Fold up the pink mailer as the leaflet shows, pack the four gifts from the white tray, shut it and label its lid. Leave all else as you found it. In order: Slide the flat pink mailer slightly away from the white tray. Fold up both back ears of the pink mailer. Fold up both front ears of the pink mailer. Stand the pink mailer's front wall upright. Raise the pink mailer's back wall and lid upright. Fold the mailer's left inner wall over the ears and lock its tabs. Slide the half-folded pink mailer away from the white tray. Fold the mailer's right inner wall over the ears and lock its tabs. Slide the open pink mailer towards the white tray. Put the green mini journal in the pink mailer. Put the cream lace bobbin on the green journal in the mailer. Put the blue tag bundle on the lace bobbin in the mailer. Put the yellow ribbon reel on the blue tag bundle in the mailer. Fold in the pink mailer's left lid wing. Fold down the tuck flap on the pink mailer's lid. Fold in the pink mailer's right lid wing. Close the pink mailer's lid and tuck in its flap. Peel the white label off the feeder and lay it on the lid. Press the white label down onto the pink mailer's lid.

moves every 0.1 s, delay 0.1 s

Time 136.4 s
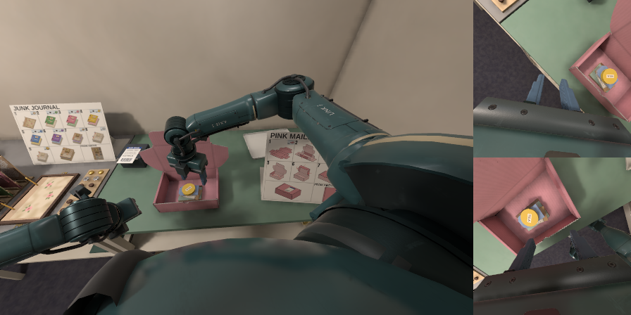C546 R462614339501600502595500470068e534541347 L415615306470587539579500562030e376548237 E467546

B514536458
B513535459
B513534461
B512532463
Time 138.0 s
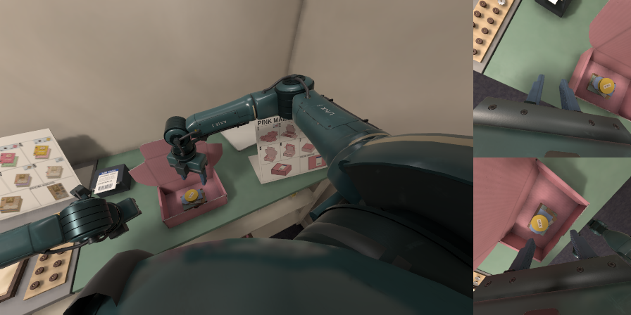C546 R462614339501600502595499470068e534541347 L415615306470587539579500562030e377548237 E467546

E508502
E532506
E561511
E582514
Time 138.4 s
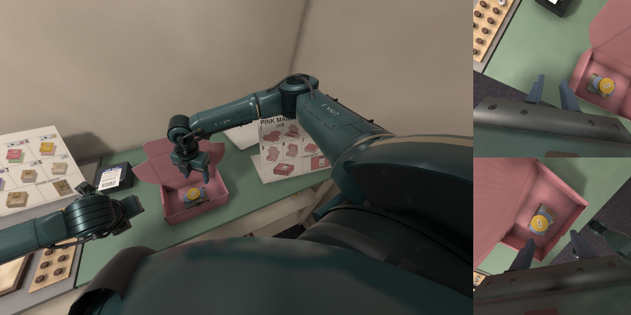C546 R467614341501600502594499466068e538541345 L418614310471587540581500558030e377548243 E469547

E582514
E560510
hold
hold
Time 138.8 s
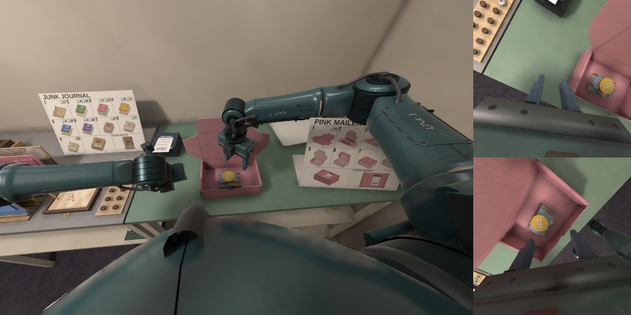C550 R505613346502600501577499436068e574540326 L449614334487587547596500527030e387547285 E489550

hold
hold
hold
hold
R502480509504488502488 L502495505499513501485
